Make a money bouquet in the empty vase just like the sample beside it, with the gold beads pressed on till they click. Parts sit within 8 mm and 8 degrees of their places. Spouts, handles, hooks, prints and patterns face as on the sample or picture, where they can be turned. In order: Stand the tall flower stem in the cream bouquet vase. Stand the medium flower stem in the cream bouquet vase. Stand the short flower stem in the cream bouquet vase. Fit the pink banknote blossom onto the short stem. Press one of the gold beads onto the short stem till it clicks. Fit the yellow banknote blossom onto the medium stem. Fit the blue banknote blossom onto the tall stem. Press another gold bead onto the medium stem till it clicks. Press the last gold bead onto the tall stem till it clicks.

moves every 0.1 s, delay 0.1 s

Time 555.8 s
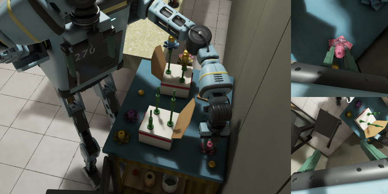C548 R466628393501600500577500564110e399610383 L570757414500600500600500502027e557673486

L496456498500498500500e509472505
L495450497500495500500e507471504
L493450496501493501500e504473503
L491449495500492501500e502473501
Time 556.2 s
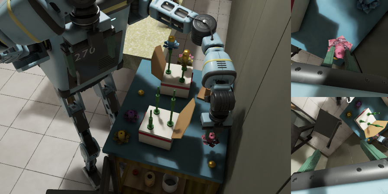C548 R466628393501600500577500564110e399610383 L568738413501600500600499508027e560660488

L488451496500491501500e502475501
L484450495500489501500e500474500
L478455496501487501500e497475498
L470459496500486501500
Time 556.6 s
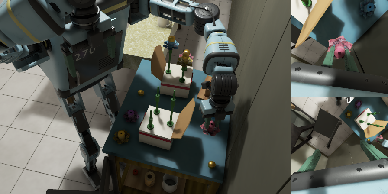C548 R466628393501600500577500564110e399610383 L563716411499600500597501523027e560649488

L463467499500484501500
L457479502500484501500
L453486503500485501500
L450495506500486501500
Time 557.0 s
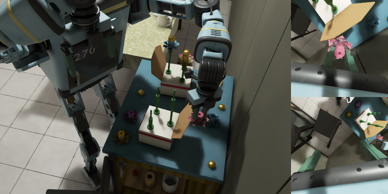C548 R466628393501600500577499564110e399610383 L546704411499600499589501545027e558643487

L450501510500488500500e495491496
L452506514501491500500e495492495
L456507515501493500500
L466507514501494500500
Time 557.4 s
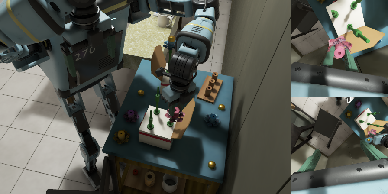C548 R466628393501600500577499564110e399610383 L525704415500600499581501558027e557640486

L478504510501496500500
L489503506
hold
L500500500
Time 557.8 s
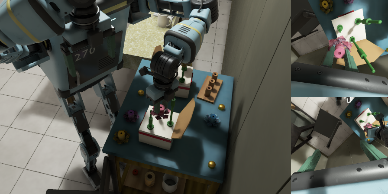C548 R466628393501600500577499564110e399610383 L516706419500600500578500562027e556640485

hold
L499500501
L492501507
L485502513
